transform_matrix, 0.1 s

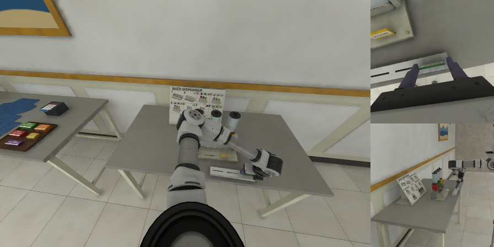R 598 -304 50, 30 -2 -95, -4 -100 0, 70. Base. Head 7 44. Camera 252 10 719, 72 9 -69, 12 -99 0
matrix: 0.953 -0.036 0.299 0.598 -0.033 -0.999 -0.015 -0.304 0.300 0.005 -0.954 0.050; gripper: 0.070
base: 0.000 0.000 0.000
head: 0.120 0.760

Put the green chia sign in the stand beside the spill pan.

matrix: 0.953 -0.036 0.299 0.598 -0.033 -0.999 -0.016 -0.303 0.300 0.006 -0.954 0.045
